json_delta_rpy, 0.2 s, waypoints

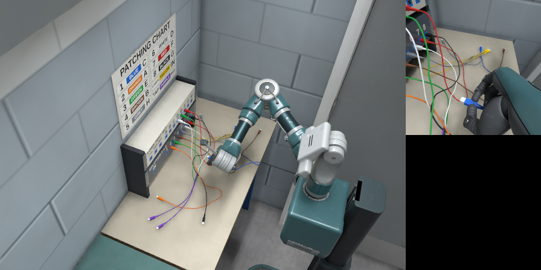R 470 -202 124, 48 -7 -88, -15 -99 -1, 0, tips 19 36 106, 18 57 108, 6 45 63, -10 43 56, -22 42 51. Base. Camera 146 774 1345, 25 -65 -72, -92 -39 4

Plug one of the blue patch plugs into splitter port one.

{"arm": {"position": {"x": 41.2, "y": 31.3, "z": 2.6}, "rotation": {"roll": -2.0, "pitch": -0.9, "yaw": 4.5}, "thumb": {"thumb_x": 0.4, "thumb_y": 6.2, "thumb_z": -3.2}, "index": {"index_x": 1.0, "index_y": -5.9, "index_z": -3.3}, "middle": {"middle_x": 0.0, "middle_y": -0.2, "middle_z": 0.1}, "ring": {"ring_x": -0.2, "ring_y": -0.3, "ring_z": 0.1}, "little": {"little_x": 0.5, "little_y": -0.3, "little_z": 0.2}}}
